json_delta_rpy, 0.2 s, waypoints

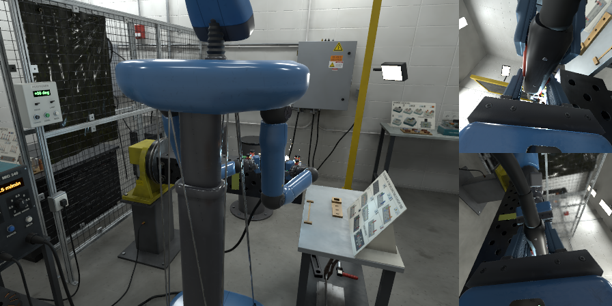R 476 -159 249, 40 91 -7, 0 8 100, 39. L 550 -162 249, 41 -91 8, 0 -9 -100, 46. Base. Camera -937 -372 791, 90 29 -31, 31 -95 1

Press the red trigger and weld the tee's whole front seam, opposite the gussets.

{"right": {"position": {"x": -0.9, "y": -0.9, "z": 3.5}, "rotation": {"roll": 0.8, "pitch": -0.3, "yaw": 0.1}, "grip": 0.31}, "left": {"position": {"x": -1.2, "y": -1.8, "z": -0.4}, "rotation": {"roll": 0.2, "pitch": -0.1, "yaw": 0.2}, "grip": 0.40}, "base": {"forward": -0.4, "left": -0.1, "turn_left": 0.0}}
